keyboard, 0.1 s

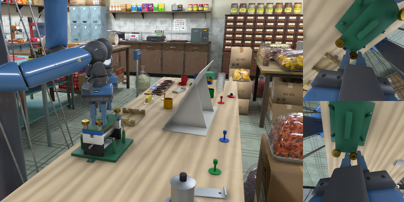R -172 312 832, 0 100 0, 100 0 5, 23. L -179 313 991, 0 100 0, -94 0 -34, 23. Base. Camera 1273, 0 28 96, 100 -1 0

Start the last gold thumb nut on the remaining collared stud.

R> e11 x23 L> s1 e11 x23
